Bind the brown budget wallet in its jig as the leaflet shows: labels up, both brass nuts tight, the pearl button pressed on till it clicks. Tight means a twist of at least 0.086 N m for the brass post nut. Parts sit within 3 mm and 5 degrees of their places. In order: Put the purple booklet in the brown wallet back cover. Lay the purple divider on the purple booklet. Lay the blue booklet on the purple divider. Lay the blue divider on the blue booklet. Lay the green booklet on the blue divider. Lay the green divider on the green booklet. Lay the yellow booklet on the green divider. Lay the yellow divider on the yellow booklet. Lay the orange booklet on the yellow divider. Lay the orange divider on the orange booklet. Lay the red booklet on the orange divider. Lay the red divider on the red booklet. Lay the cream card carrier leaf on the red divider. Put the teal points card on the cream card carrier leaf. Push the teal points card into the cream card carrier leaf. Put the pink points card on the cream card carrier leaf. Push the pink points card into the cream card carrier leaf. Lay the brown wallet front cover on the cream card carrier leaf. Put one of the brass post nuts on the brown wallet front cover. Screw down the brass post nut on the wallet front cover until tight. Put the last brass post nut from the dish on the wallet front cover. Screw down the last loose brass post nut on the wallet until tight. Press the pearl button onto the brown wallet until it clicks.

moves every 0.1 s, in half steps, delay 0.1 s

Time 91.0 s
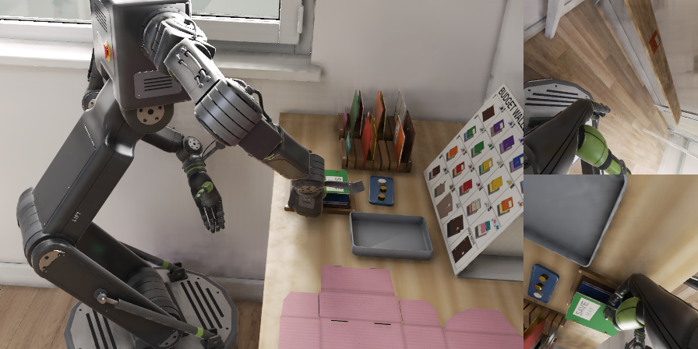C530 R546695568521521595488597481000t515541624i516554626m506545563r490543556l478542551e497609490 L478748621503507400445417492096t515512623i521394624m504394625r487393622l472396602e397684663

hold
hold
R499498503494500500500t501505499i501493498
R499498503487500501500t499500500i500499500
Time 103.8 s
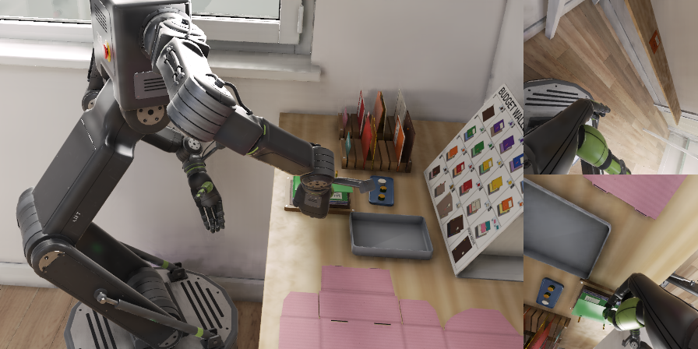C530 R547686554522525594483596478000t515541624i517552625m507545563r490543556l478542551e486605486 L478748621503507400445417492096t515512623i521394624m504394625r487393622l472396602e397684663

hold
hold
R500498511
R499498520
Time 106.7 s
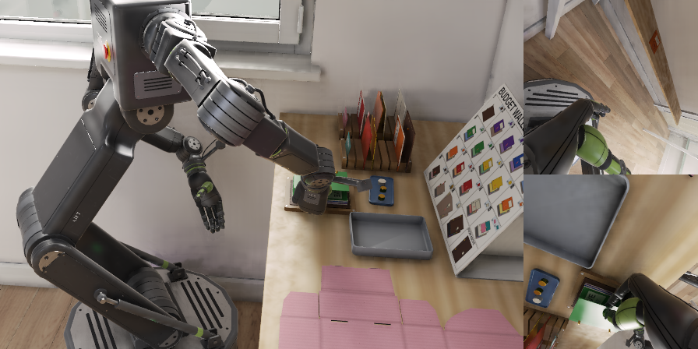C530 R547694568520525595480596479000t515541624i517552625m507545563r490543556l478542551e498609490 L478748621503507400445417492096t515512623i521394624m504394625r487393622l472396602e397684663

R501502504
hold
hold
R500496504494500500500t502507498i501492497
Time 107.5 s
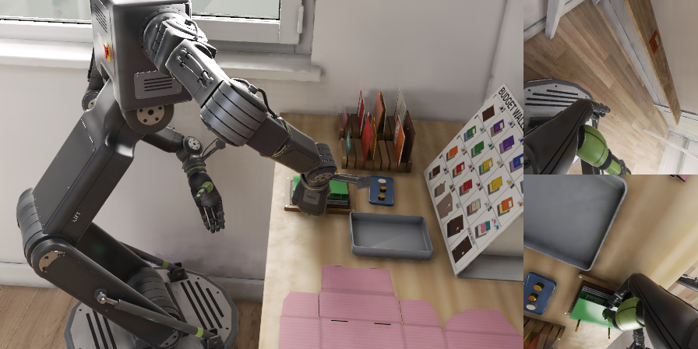C530 R547695568520534592480593470000t515540624i517553626m507545563r490543556l478542551e499609491 L478748621503507400445417492096t515512623i521394624m504394625r487393622l472396602e397684663

R502492488464500502500
R500484485464500502500t501500500
R501474487465498499500t500501500
R505456496470490495500
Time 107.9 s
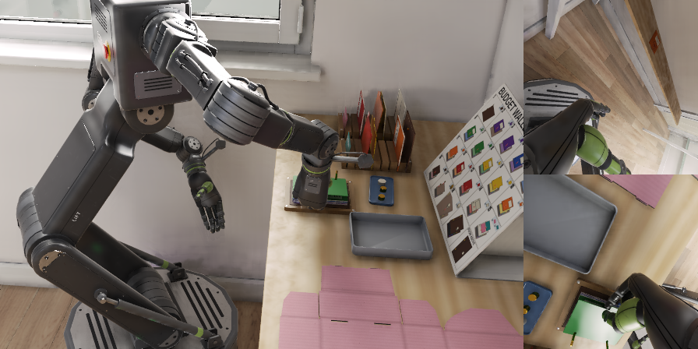C530 R547694565519557580479582447000t515537624i517556626m507545563r490543556l478542551e500609491 L478748621503507400445417492096t515512623i521394624m504394625r487393622l472396602e397684663

R509442507475482493500t499500500i500501500m500500502r500499502l500499501
R514432524480476489500t500499500m500497504r500498506l501497503
R520428539484470487500i499501500m500499507r500499504l500499504
R527434552486468486500t500499500m500500504r500497504l500499503
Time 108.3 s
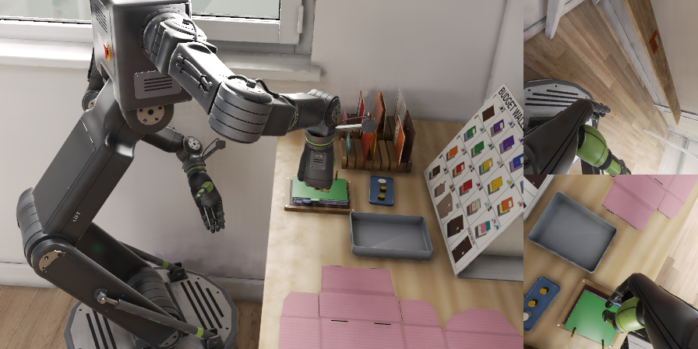C530 R549683565514570570491571430000t515538624i517557626m507544565r490542558l478541552e502609492 L478748621503507400445417492096t515512623i521394624m504394625r487393622l472396602e397684663

R532442563486468486500t500499500m500500503r500499505l500501504
R537452569486468486500m500500502l501499505e570504545
R538460573488468486500e572500555
R540466577488468486500m500500502r500500502e570498560
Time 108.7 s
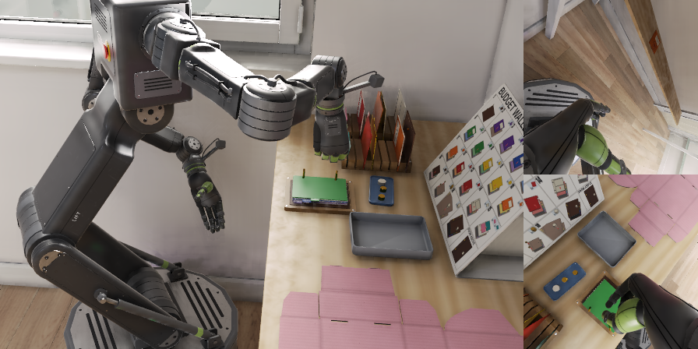C530 R555671577505577564516563424000t515537624i516557626m507543570r490540564l478540557e515611500 L478748621503507400445417492096t515512623i521394624m504394625r487393622l472396602e397684663

R538472579486468486500m500500502e570496567
R540476579488470486500m500500502
R538480579488470486500m500500502
R538482579488468486500m500500502
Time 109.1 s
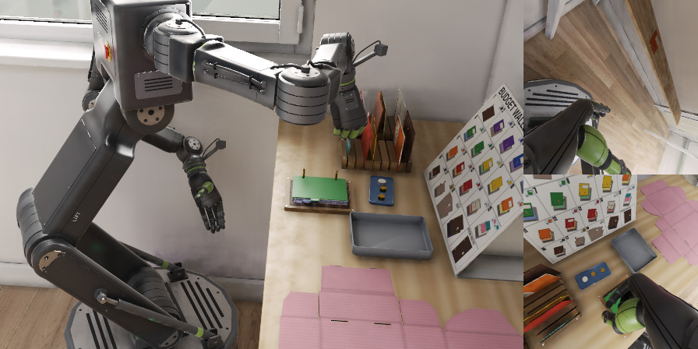C530 R564665593499582557540552425000t515537624i516557626m507543572r490540566l479539559e530610514 L478748622503507400446416492096t515512623i521394624m504394625r487393622l472396602e397685663

R539486581486468486500
R539490581487468484500
R539494581487470484500
R539496581488470486500
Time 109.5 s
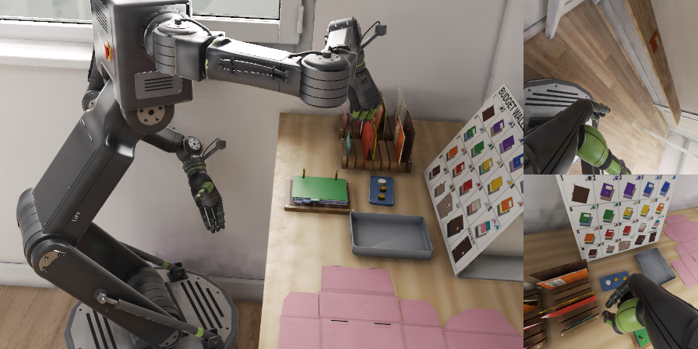C530 R573663610495588547562540433000t515537624i516557626m507543574r490540566l479539559e540609531 L478748622503507400446416492096t515512623i521394624m504394625r487393622l472396602e397684663

R539496581488468486500
R538498579487468484500
R537502580487468484500
R537506580488468486500
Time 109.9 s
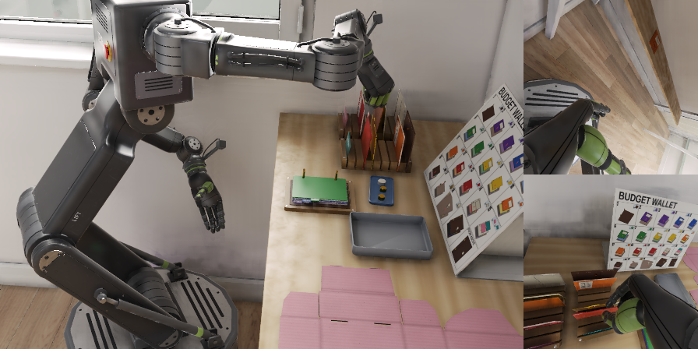C530 R583663629495593535582524449000t515537624i516557626m507543574r490540566l479539559e546608554 L478748622503507400446416492096t515512623i521394624m504394625r487393622l472396602e397684663

R537508580488470486500
R538512579488470486500
R535516576490468485500
R533520571490470485500
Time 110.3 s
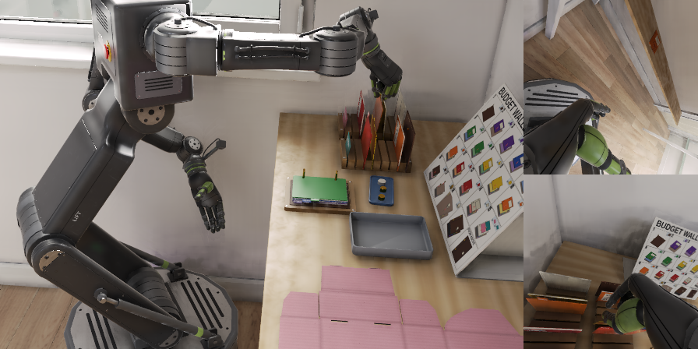C530 R591665644496597526593513465000t515536624i516557626m507543574r490540566l479539559e546608567 L478748622503507400446416492096t515512623i521394624m504394625r487393622l472396602e397684663

R530522563490474485500
R524520549493480488500
R515514531495486493500
R507506512
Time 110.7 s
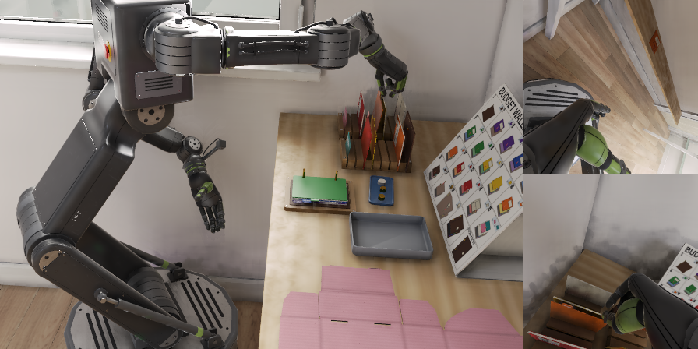C530 R598670658501598518599502484000t515536624i516557626m507543574r490540566l479539559e544611582 L478748622503507400446416493096t515512623i521394624m504394625r487393622l472396602e397684663

R501500502501498497500
hold
hold
hold
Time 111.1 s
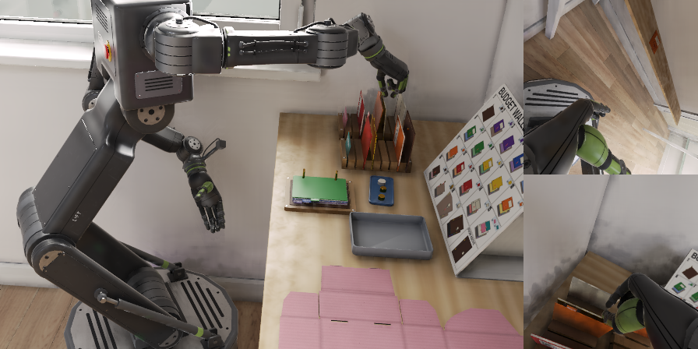C530 R599671660502599517599500487000t515536624i516557626m507543574r490540566l479539559e544612584 L478748622503507400446416493096t515512623i521394624m504394625r487393622l472396602e397684663

hold
hold
R497498499
R496498495
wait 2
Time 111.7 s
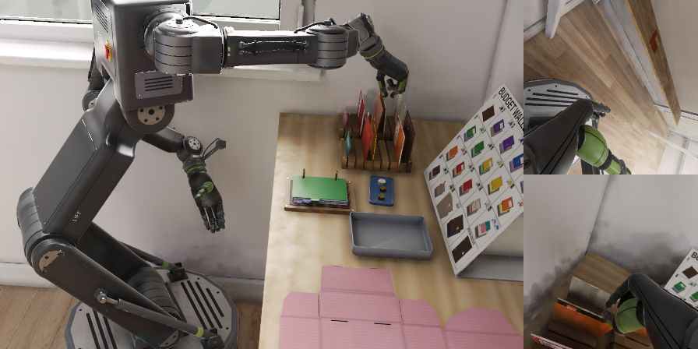C530 R599671659502599517599500487000t515536624i516557626m507543574r490540566l479539559e544612583 L478748622503507400446416493096t515512623i521394624m504394625r487393622l472396602e397684663

hold
R496506501
R496516501
R496524506
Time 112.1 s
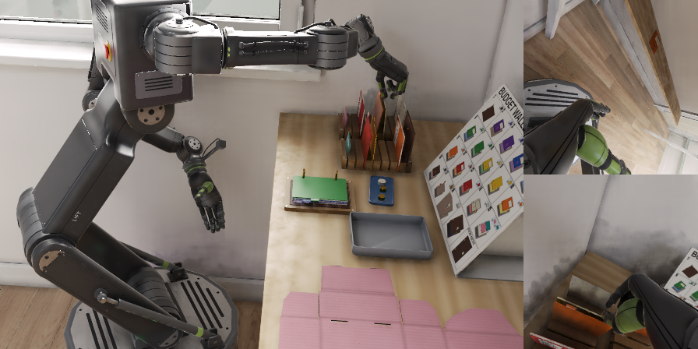C530 R599672659502598517599500487000t515536624i516557626m507543574r490540566l479539559e544612583 L478748622503507400446416493096t515512623i521394624m504394625r487393622l472396602e397684663

R497522510
R498516516
R498508522
R499504524
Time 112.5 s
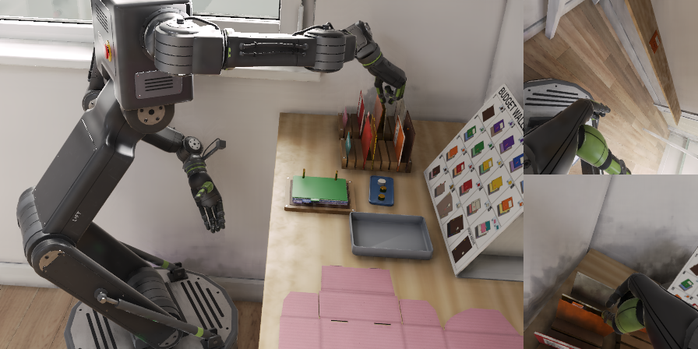C530 R599677663502599517599500487000t515536624i516557626m507543574r490540566l479539559e542615588 L478748622503507400446416492096t515512623i521394624m504394625r487393622l472396602e397684663

R498504522
R497508514
R495510509
R494508502
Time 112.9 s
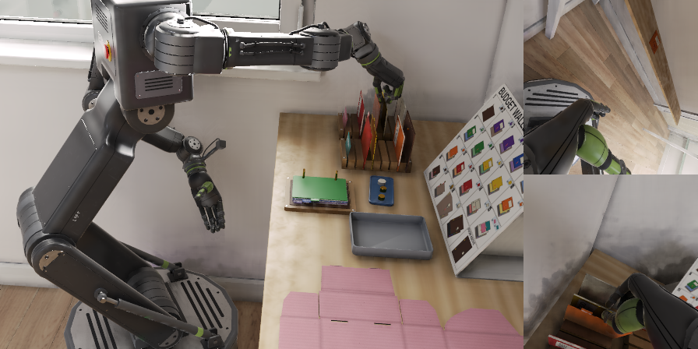C530 R598679666502599517599500487000t515537624i516557626m507543574r490540566l479539559e541617592 L478748622503507400446416493096t515512623i521394624m504394625r487393622l472396602e397684663

R496506500
R497502497
hold
hold
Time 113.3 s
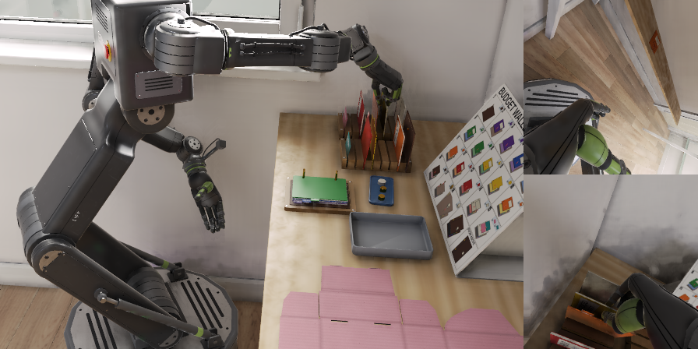C530 R598680666502599517599500487000t515536624i516557626m507543574r490540566l479539559e541617592 L478748622503507400446416493096t515512623i521394624m504394625r487393622l472396602e397684663

hold
Rt500504500i501495500
hold
Rt500504500i501494499
Rt500501500
Rt501506498i501492497m500500499r500501499l500500499
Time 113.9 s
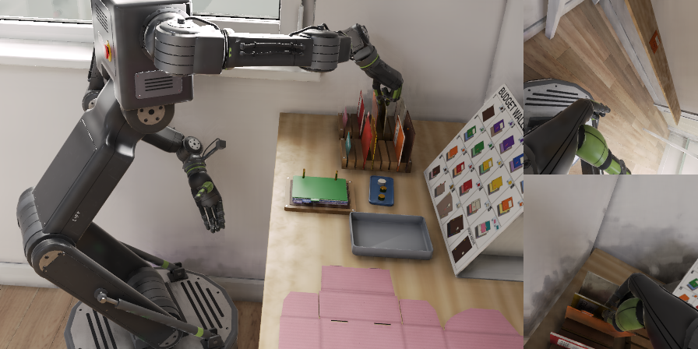C530 R598680666502599517599500487000t515538625i517554626m507543574r490540566l479539559e541617592 L478748622503507400446416493096t515512623i521394624m504394625r487393622l472396602e397684663

Rt502511496i502488496m500500497r500500497l500500497
Rt501513495i502487495
Rt501513495m500500497r500500497
R497494499t501513495i502487495m500500497r500500497l501501498
R497488499m500500497l501501498
